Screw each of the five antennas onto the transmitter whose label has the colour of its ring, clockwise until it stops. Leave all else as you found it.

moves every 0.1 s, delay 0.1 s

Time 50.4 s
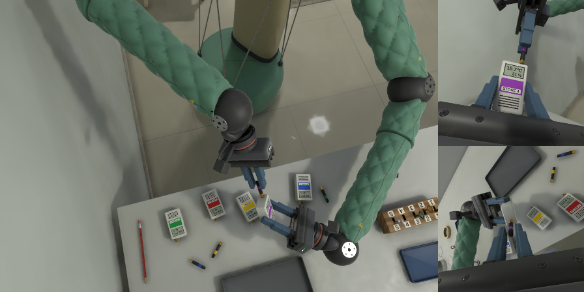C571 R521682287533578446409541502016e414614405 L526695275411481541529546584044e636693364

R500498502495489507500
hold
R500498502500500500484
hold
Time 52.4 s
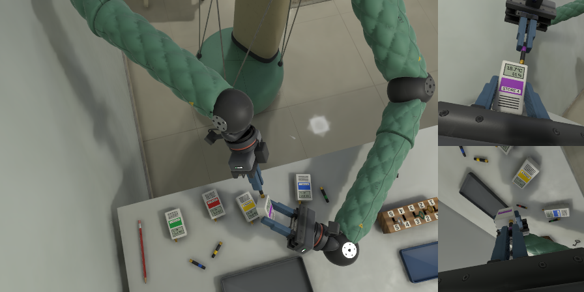C571 R521681287533578447538541583007e413632406 L526694275411481541529546584044e635693364

R500498501517540472500e510528500
R500498501516540471500
R500498501516541471500e511528500
R500498501516540472500
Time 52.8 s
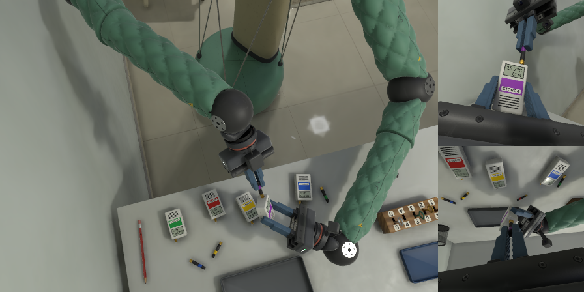C571 R521682287533578447588495547007e414643407 L526695275411481541529546584044e636693364

R500498501516540472500
R500498501517541471500
R500498501517541471500e517529501
R500498501516540472500
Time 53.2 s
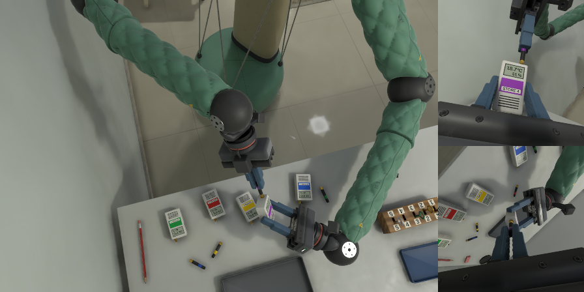C571 R521682287533578447586452483007e417656409 L526695275410481540529545584044e636693364

R500498501516540473500
R500498501516541472500
R500498501516540472500e523529503
R500498501517541472500
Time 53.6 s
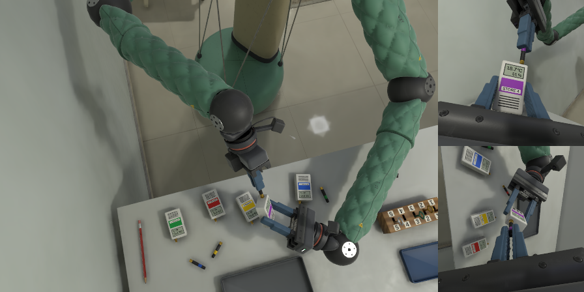C571 R521682287533578447534438430007e423668410 L526695275410481540529545584044e636693364

R500498501517541471500
R500498501516540472500e528527504
R500498502516539473500
R501498502511528481500
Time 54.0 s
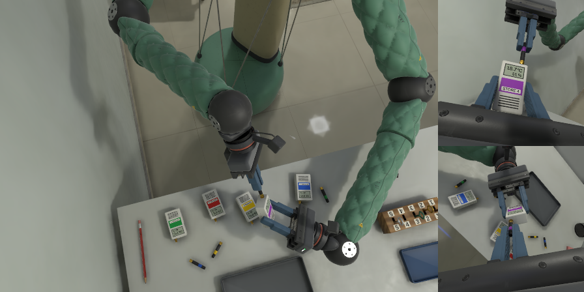C571 R521682287533578447462459417007e432681413 L526695275410482540529545584044e636693364

hold
hold
R500498501
R500498501500500500515
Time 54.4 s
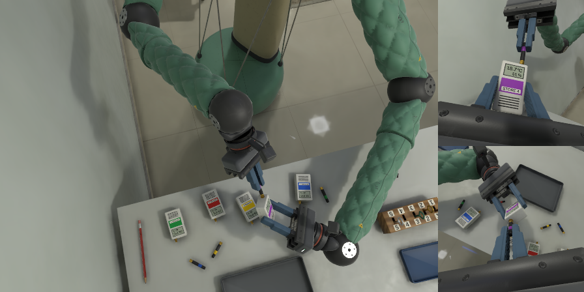C571 R521682287533578447437476426007e437686414 L526695275411481541529546584044e636693363

hold
hold
hold
hold
R499496503 L500499501
